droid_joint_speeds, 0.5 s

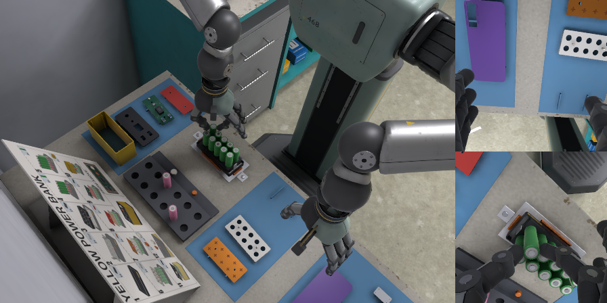R joints 115 26 -114 124 -67 12 51, 418 -93 87, 0 1 -100, -71 71 1, 16, tips 0 -17 145, 23 78 145, 0 16 147, -23 79 145. L joints 133 45 -130 113 -72 23 -119, 491 278 156, 0 0 -100, -1 -100 0, 123, tips 0 71 145, 23 -69 147, 0 -69 147, -23 -69 147. Torso joints 707. Base. Camera 853 336 968, -40 -34 -85, -72 69 6

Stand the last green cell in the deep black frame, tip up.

[0.05, 0.03, 0.02, 0.01, -0.03, 0.07, -0.05, 0.78, 0.000, -0.014, 0.001, 0.000, 0.022, -0.012, 0.000, 0.014, 0.001, 0.000, 0.021, -0.011, -0.07, -0.06, 0.02, -0.02, 0.05, -0.03, 0.04, 0.03, 0.000, 0.000, 0.000, 0.000, 0.000, 0.000, 0.000, 0.000, 0.000, 0.000, 0.000, 0.000, 0.000, 0.000, 0.000, 0.000]
